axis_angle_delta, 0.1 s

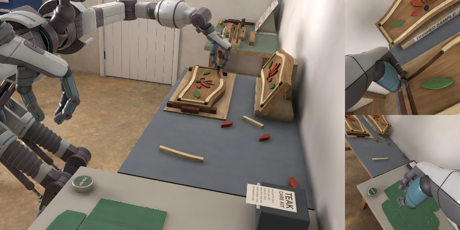R 400 -640 273, -1 0 -100, 94 35 -1, 19, tips 21 39 153, 33 78 155, 9 78 155. L 772 484 61, 0 2 -100, -100 7 0, 1, tips 22 -43 153, 24 -72 155, 9 -55 83. Camera 721 -1272 609, -9 89 -44, 99 12 6

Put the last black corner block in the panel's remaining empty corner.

right position: 0.0 0.0 0.0; gripper: 1.9; thumb: 0.0 0.0 0.0; index: 0.0 0.0 -0.1; middle: 0.0 0.0 0.0
left position: 0.0 0.0 -0.2; rotation: 0.60 -0.74 -0.30 0.1; gripper: 0.0; thumb: 0.1 -0.5 -0.1; index: 0.1 0.5 -0.2; middle: 0.0 0.0 0.0
